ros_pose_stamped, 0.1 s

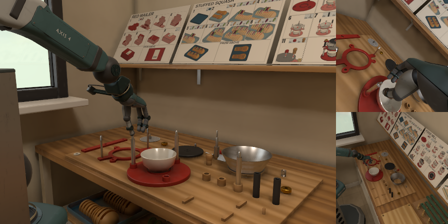R 421 -223 158, 7 -5 -100, 83 -55 8, 26, tips 15 26 124, 24 67 125, 6 67 125. Base. Camera -472 -365 382, 98 4 -18, 4 -100 0
pose: {position: {x: 0.4213, y: -0.2227, z: 0.1575}, orientation: {x: 0.881, y: 0.471, z: 0.019, w: 0.036}}
gripper: {position: 0.0261}
thumb: {thumb_x: 0.0150, thumb_y: 0.0263, thumb_z: 0.1242}
index: {index_x: 0.0238, index_y: 0.0673, index_z: 0.1251}
middle: {middle_x: 0.0064, middle_y: 0.0674, middle_z: 0.1251}
base: {forward: 0.0000, left: 0.0000, turn_left: 0.000}

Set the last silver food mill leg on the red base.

pose: {position: {x: 0.4024, y: -0.2692, z: 0.1619}, orientation: {x: 0.906, y: 0.422, z: 0.017, w: 0.037}}
gripper: {position: 0.0260}
thumb: {thumb_x: 0.0152, thumb_y: 0.0261, thumb_z: 0.1242}
index: {index_x: 0.0242, index_y: 0.0677, index_z: 0.1251}
middle: {middle_x: 0.0063, middle_y: 0.0675, middle_z: 0.1250}
